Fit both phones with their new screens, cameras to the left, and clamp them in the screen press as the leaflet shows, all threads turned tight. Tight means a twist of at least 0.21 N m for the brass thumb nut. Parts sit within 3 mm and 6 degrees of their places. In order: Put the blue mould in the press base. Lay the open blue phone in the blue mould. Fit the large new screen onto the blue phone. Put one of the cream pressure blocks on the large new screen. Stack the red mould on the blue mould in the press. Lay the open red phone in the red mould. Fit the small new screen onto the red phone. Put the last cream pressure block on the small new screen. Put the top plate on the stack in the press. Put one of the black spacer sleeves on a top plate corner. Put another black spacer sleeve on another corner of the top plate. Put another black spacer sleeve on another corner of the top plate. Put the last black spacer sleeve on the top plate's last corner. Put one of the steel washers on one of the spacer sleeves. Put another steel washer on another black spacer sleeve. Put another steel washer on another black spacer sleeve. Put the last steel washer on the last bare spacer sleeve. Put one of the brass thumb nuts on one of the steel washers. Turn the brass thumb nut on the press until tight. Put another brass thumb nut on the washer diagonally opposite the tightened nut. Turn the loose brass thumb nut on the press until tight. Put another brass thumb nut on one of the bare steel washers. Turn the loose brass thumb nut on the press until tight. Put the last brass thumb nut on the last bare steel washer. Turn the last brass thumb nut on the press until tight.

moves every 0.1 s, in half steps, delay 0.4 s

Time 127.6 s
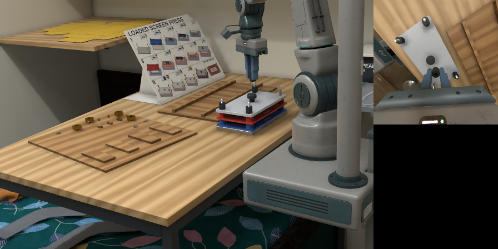C519 R546620700500600500454500589019e568514630

R516506505
R504502501
hold
hold
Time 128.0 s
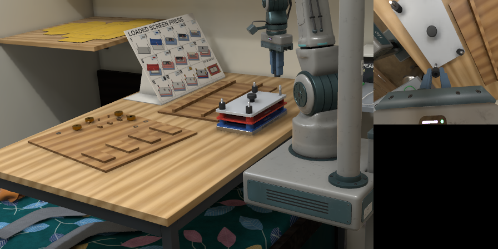C519 R564620707499600500455500589019e572514632

R500510500
R500518500
R500526503
R500526503
R500524500
